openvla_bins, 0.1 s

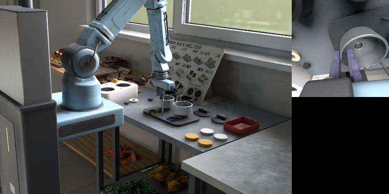R 62 -1 1681, -2 95 30, 62 25 -74, 14. Base. Camera 556, 2 -96 -29

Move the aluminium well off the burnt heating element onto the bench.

128 128 127 128 128 128 0 128 128 128
